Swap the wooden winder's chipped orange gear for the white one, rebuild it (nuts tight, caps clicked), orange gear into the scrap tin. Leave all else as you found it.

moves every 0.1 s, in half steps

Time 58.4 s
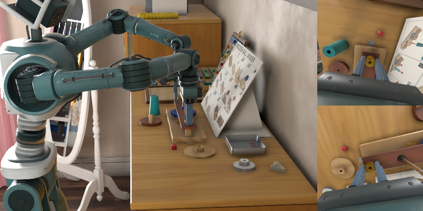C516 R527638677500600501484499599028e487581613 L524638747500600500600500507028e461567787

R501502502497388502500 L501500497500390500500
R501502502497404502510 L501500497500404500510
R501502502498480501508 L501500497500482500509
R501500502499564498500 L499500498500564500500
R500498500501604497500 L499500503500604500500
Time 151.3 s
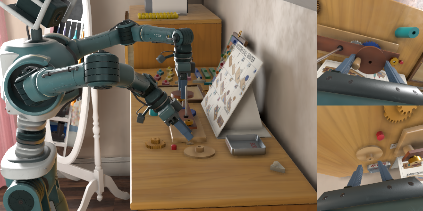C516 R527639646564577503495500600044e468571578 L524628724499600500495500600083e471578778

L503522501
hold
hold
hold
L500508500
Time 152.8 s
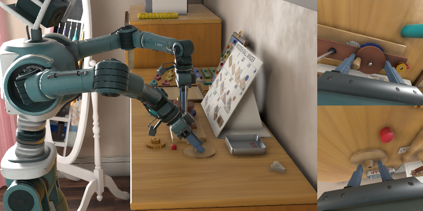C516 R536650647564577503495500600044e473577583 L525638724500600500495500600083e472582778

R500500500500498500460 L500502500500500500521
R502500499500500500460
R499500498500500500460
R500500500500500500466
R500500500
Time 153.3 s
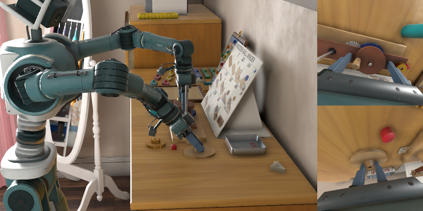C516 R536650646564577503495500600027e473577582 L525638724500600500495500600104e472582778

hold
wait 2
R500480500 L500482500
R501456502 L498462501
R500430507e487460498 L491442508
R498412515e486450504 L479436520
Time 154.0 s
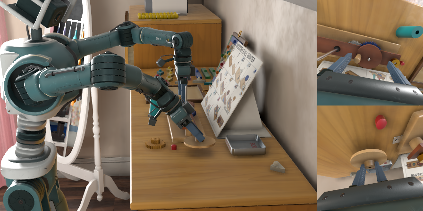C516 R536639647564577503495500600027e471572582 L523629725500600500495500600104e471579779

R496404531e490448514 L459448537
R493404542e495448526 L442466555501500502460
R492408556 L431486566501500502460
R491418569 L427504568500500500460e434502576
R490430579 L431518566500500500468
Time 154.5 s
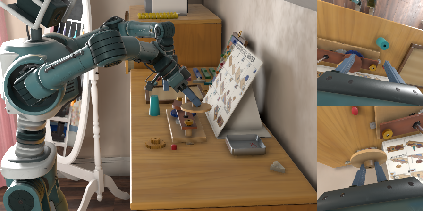C516 R534615662564577503494500600027e471558590 L506624741501600500495500600079e457576795

R490436586 L435526559
R488446592502500499500 L454528543
R487458597 L474524526
R487470600 L486514511
R485482598
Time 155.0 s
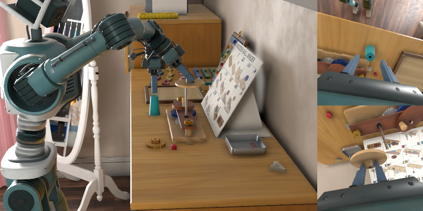C516 R530603688564577503495500600027e475551612 L497630749500600500495500600060e446580805

R488496583e506490578 L500500500
R491510562
R495520534
R498526513
R500518500
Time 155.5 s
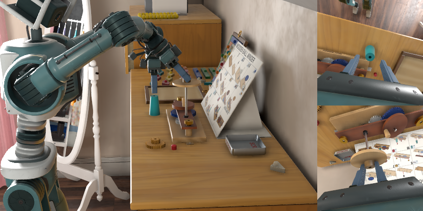C516 R528607699564577503495500600027e477551625 L497630749500600500495500600060e446580805

hold
R500500500
hold
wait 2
R498502501
R498510501
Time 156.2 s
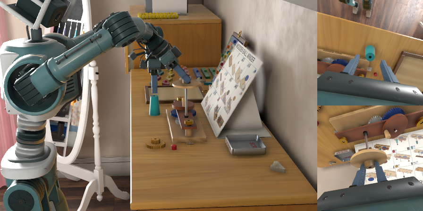C516 R528607699564577504494500600027e477551625 L497630749500600500495500600060e446580805

R498514501
R500510500
hold
hold
hold
R500520500
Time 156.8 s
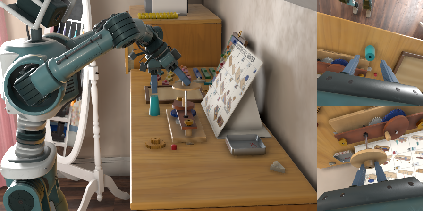C516 R527609699564577504494500600027e478552625 L497630749500600500495500600060e446580805

R500544500
R500570500
R500582500 L500504500
R498584501 L500520500
R500576500 L500538500
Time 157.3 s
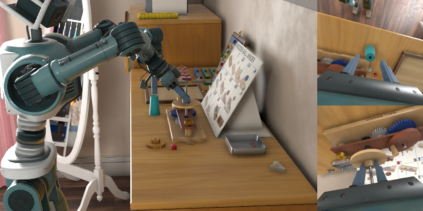C516 R527627699564577503495500600027e482560628 L497631749500600500495500600060e446581805

R500554500 L500556500
R498534501 L498566501
R498514501 L500556500
L500538500e503508498
R500502500 L500518500
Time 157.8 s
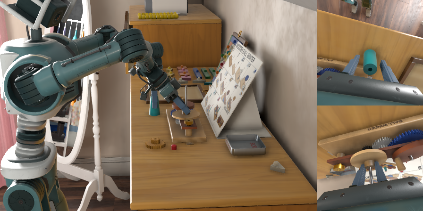C516 R527636699564577503495500600027e483564629 L497646749500600500495500600060e447586805

hold
hold
R500502500500500500519 L500500500500500500460
L500500500500500500460
L500500500500500500460
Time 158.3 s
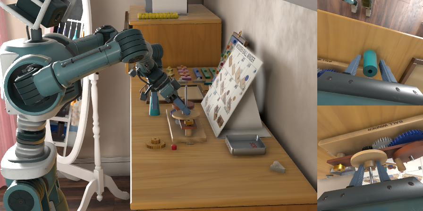C516 R527636699564577503495500600041e483564629 L497646749500600500495500600050e447586805

L500500500500500500460
L500500500500500500460
hold
hold
hold
R490486499 L502480499
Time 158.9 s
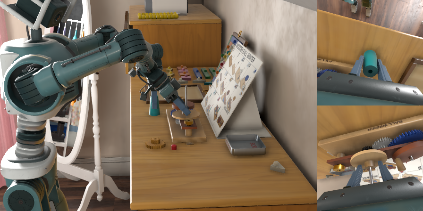C516 R527636699564577503495500600046e483564629 L497646749500600500495500600037e447586805

R477472498 L504458495
R468464494499500503500 L510436482
R464468484499500510500 L518422465
R468482459500500519500 L530418449
R472500432498502527500e491490433 L536422436e549456446
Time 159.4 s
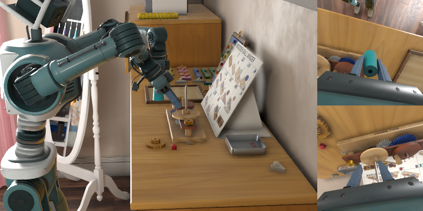C516 R518629693556583503495500600046e481559623 L502627741500600500495500600037e453579800

R477516413498502539500e492504418 L539428426498500501500e551456438
R481528404498500546490 L541434425
R484534402498500550500 L543438424
R487538402497502551500 L543440422
R489536410498500546500 L544446419
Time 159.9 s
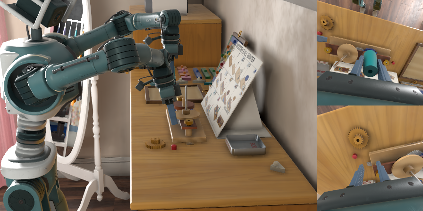C516 R514636667516599501495500600036e479565600 L514609720499600500495500600037e466569781

R492534418497500537500 L546448418
R495524439499500524500 L546456418
R498516459499500514500 L542462420
R500508481499500506500 L534478437
L525494454
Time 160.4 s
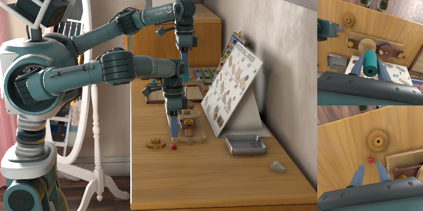C516 R514641655500600501494499600036e477571591 L524600699499600500495500600037e475564755

L516512476
R500500500 L506522491
L502516499
hold
hold
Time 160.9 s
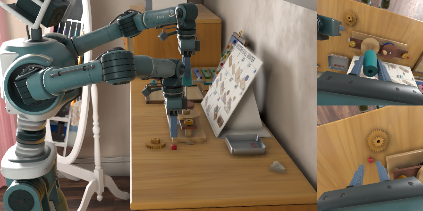C516 R514641655500600500495500600036e477571591 L526603697500600500495500600037e476565752

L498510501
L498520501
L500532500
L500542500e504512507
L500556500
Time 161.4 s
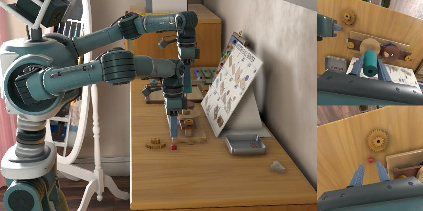C516 R514641655500600500495500600036e477571591 L526611697500600500495500600037e477568753

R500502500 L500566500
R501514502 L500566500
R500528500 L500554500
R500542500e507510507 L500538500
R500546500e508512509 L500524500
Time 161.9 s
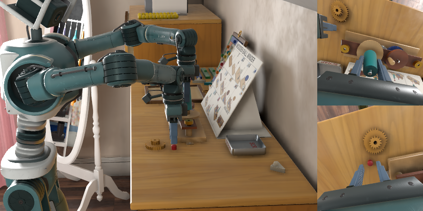C516 R514648656500600500495500600036e478573592 L526625697500600500495500600037e478575756

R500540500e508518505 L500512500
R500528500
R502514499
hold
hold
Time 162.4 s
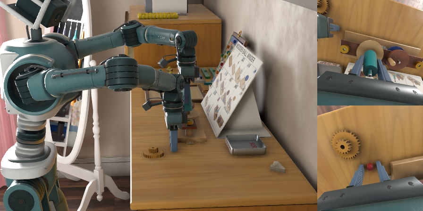C516 R514653656500600500495500600036e479576593 L526626697500600500495500600037e478575756

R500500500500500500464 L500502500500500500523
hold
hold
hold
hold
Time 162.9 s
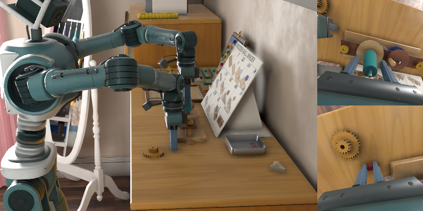C516 R514653656500600500495500600017e479576593 L526626697500600500495500600060e478575756

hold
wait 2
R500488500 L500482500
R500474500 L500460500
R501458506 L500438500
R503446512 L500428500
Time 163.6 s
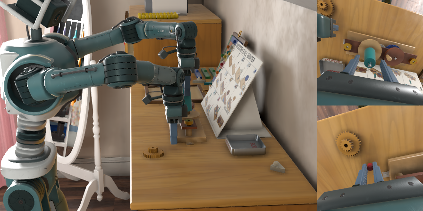C516 R514646656500600500495500600017e479574592 L526616697500600500495500600060e478572755

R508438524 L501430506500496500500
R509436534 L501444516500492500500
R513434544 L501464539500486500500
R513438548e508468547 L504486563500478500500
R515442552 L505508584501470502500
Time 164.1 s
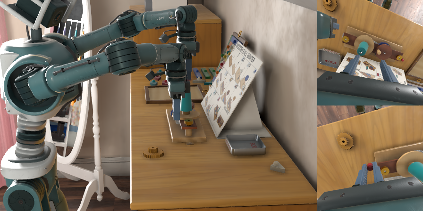C516 R517629667500600500494500600017e480567601 L526606708500600500481500598060e475566759

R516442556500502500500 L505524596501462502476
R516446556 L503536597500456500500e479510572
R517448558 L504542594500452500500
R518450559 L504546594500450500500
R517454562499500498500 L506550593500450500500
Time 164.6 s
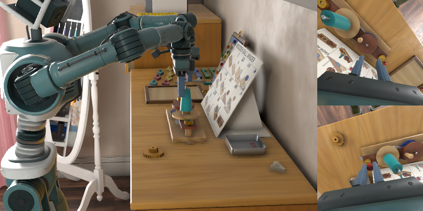C516 R521615683500600500495500600017e482561617 L527616734500600500441500581036e469570778

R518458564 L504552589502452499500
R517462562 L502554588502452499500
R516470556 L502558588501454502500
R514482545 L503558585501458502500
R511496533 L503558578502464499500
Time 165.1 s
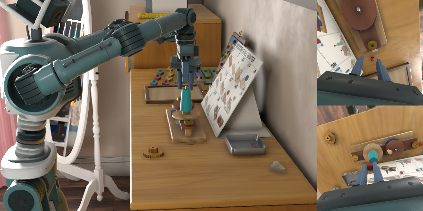C516 R525607698500600500495500600017e482561636 L529632757499600500413500549036e462578791

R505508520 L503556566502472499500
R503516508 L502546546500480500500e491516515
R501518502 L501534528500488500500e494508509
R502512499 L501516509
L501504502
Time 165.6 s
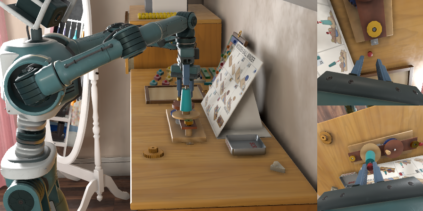C516 R526610699500600500495500600017e482563639 L529641766500600500407500538036e459582795

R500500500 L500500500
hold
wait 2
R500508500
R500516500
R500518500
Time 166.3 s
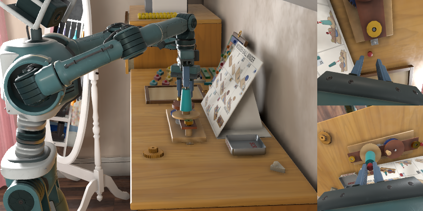C516 R525612700500600500495500600017e482563639 L529641766500600500407500538036e459582795

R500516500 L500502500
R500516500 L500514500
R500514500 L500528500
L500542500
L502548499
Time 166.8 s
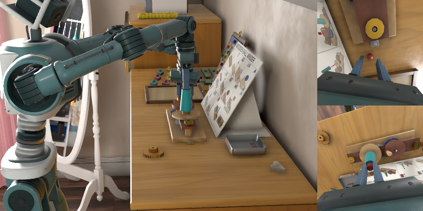C516 R525614699500600500495500600017e483564638 L529648766500600500407500538036e460584795

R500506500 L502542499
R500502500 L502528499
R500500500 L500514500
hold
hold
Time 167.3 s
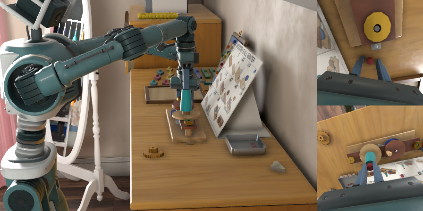C516 R525614699500600500495500600017e483564638 L529653766500600500407500538036e460587795

R500500500500500500519 L500500500500500500464
hold
hold
hold
hold
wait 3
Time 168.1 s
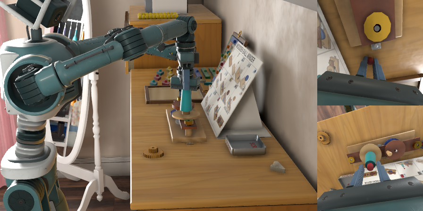C516 R525614699500600500495500600036e483564638 L529653766500600500407500538017e460587795

R501484502 L500480500
R500468500 L501456497
R491468496501502497500e490474495 L499430487
R479482492500506493514e491472475 L497416472
R462500481499514487500e491470447 L496414451
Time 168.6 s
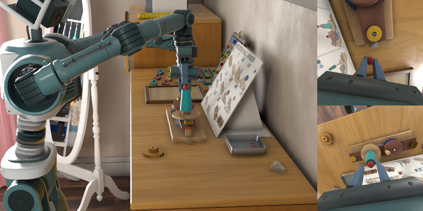C516 R523608699502600500497500600037e481560636 L529639763500600500407500538017e460582794

R447518472499522479500e487464430 L495424430
R436532462498532471500e477456429 L492440411
R430540456497540464500e469452446 L490458400
R432548450491544463500e466452476 L491478398
R435552448487548461500 L491492398
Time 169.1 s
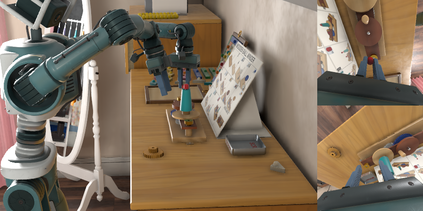C516 R507617688529595491529500596050e475548622 L526625739499600501407499538017e466574784

R443556446484548463500 L491510414499500498500
R448560443483544466500 L492524434
R456560445482538471500 L497530464
R466558448484532477500 L501530486e506504491
R480546460489522486500 L501520497
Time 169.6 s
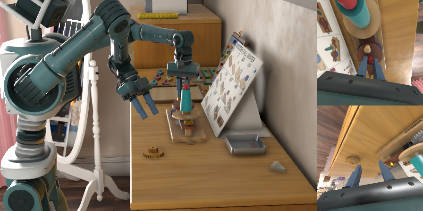C516 R494633673548579462563500578050e471543635 L525631724500600500407500538017e471575777

R490532473494512494500
R497516488
R498506497500502500500
hold
hold
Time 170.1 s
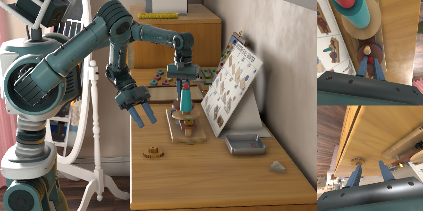C516 R493638669548577457567500574050e472545637 L525632724500600500407500538017e471575777

hold
hold
R501500483500508500500e497494495
R499500461500520500500
R497500438500534500500 L500500500
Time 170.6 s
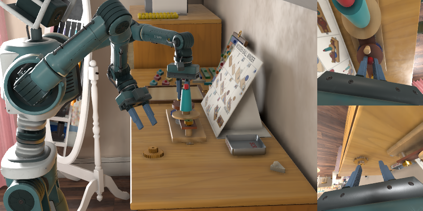C516 R493638665544577454572500569050e471544636 L525631724500600500407500538017e471575777

R497500427500544500500
R499500437500538500500
R500500458500524500500
R499500479
hold
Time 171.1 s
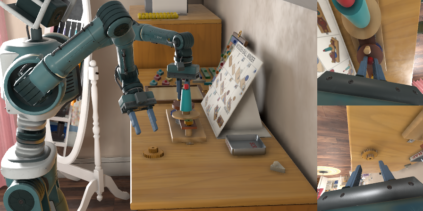C516 R493638651530577444588500547050e472544627 L525631724500600500407500538017e471575777

R500498500499500498500
hold
R500500500
L500502500
L500508500
L500514500
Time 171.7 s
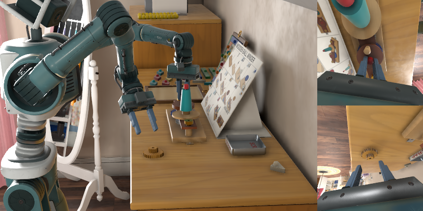C516 R493638651531576443588500547050e472544628 L525632724500600500407500538017e471575777

L500518500
R502502499 L500518500
R505512490 L500516500
R511526479 L500514500
R515540472e522534475 L500516500
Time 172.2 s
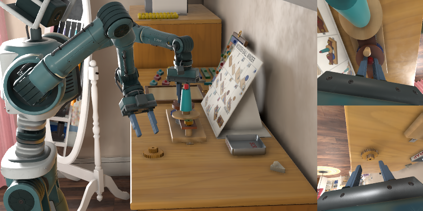C516 R494640649531576443588500547050e473546627 L525635724501600500407501538017e471577777

R518546468e533554458 L500512500
R517538471e531554455 L500508500
R512526478e520542464 L500502500
Re509524480 L500500500
R502504499
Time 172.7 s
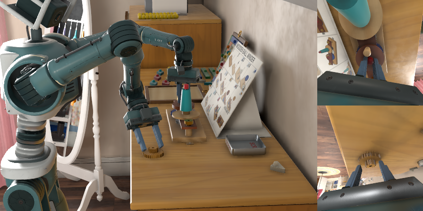C516 R497649643530577443588500547050e480557618 L525635724500600500407500538017e471577777

hold
R500500500498500501460 L500500500500500500519
R500500500498500501460
R500500500500500500460
R500500500500500500464
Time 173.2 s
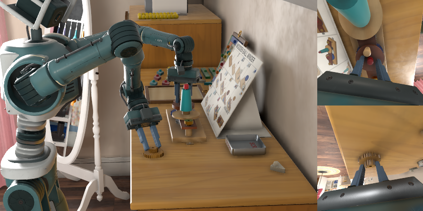C516 R497649643530576443588500547027e480557618 L525635724500600500407500538036e471577777

hold
hold
hold
hold
R503482501500498500500 L500478500
R510464501500496500500 L500456500
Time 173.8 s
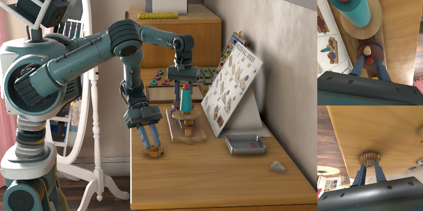C516 R498646643531576443588500548025e479557617 L525632724500600500407500538036e471576777

R536458501500486500500 L495442503
R567462506500476500500 L487438513
R595470509500464500500e497510462 L470440535
R609480513500454500500e503524456 L449448558
R613488512500448500500e506534452 L435460570
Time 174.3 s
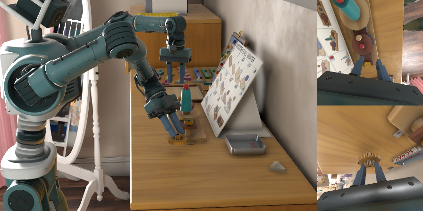C516 R520638646546577456569500573025e478556609 L516616733500600500407500538036e464570784

R614490514500442500500e503532456 L430470576500500500500
R616494513500440500500 L428480577
R615496516499440498500e503534467 L432486573
R614500517499442498500e509550469 L448492556
R613502515500446500500e510544482 L465496535
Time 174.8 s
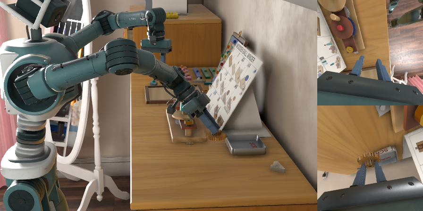C516 R551637650562577485522501598025e479566599 L499612751501600500407501538036e447571802

R608504511500452500500 L483500518
R597504513500460500500
R576504512502474499500
R550502509502484499500
R524500504 L500500500
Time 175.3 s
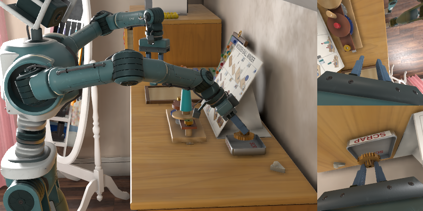C516 R572637652564577503495500600025e483574602 L498612753500600500407500538036e444571804

R507500503
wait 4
R498500501
hold
R498500501
hold
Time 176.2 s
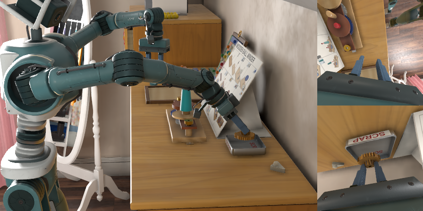C516 R572638653564577503495500600025e483575603 L498612753500600500407500538036e444571804

hold
hold
R507502512
R514504522
R513518520
R507532512
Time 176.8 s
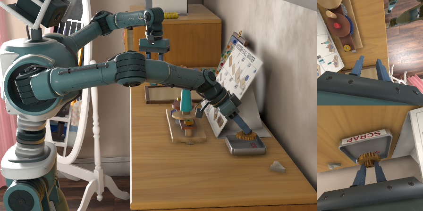C516 R574639656564577503495500600025e485576606 L498612753500600500407500538036e444571804

R502540503
R500538500
R500530500
R500520500
R500510500
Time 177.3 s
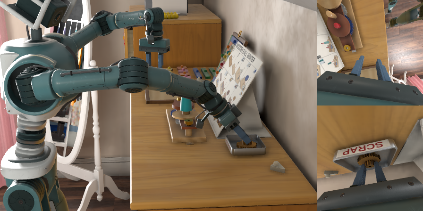C516 R574648657565576503495499600025e486581608 L498612753500600500407500538036e444571804

R499510498498500501519
hold
hold
hold
hold
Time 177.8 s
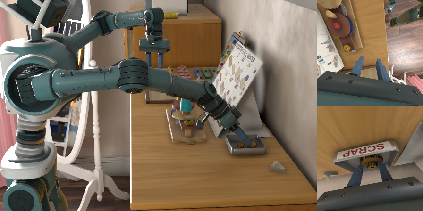C516 R574649656564576503495500600044e486581608 L498612753500600500407500538036e444571804

hold
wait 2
R488486500
R474470500
R463454497
R455446500
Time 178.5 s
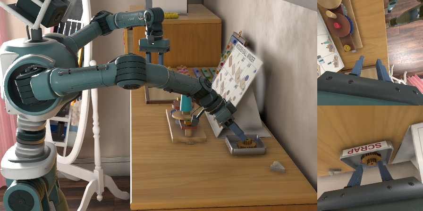C516 R569643656564576503495500600044e484576604 L498612753500600500407500538036e444571804

R447434498e473446467
R440426497
R435420498501500502500
R435420498
R440424497
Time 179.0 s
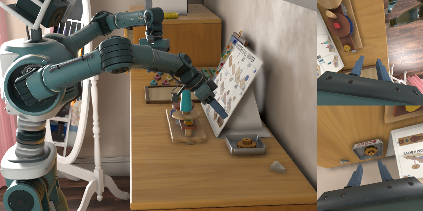C516 R555625656564576503495500600044e475563594 L498612753500600500407500538036e444571804

R444430497
R457446498
R471466499
R486482499
hold
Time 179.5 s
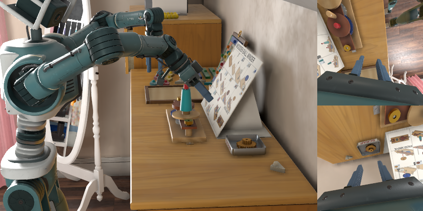C516 R543610655564577503495500600044e469557590 L498612753500600500407500538036e444571804

hold
hold
hold
hold
hold
